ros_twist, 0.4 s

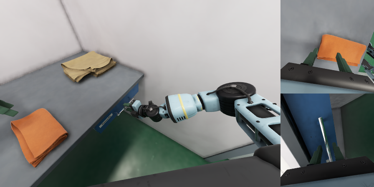R 564 28 726, 57 70 -43, -27 -33 -90, 34. L 482 467 922, 9 -21 -97, -64 -76 10, 60. Base. Head -8 48. Camera 215 -11 1235, 66 -9 -74, -14 -99 0

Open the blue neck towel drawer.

right_twist: {linear: {x: 0.026, y: 0.025, z: -0.018}, angular: {x: 0.00, y: 0.00, z: 0.00}}
right_gripper: {position: 0.034}
left_twist: {linear: {x: 0.000, y: 0.000, z: 0.000}, angular: {x: 0.00, y: 0.00, z: 0.00}}
left_gripper: {position: 0.060}
cmd_vel: {linear: {x: 0.000, y: 0.000}, angular: {z: 0.000}}
head: {pan: 0.00, tilt: 0.00}
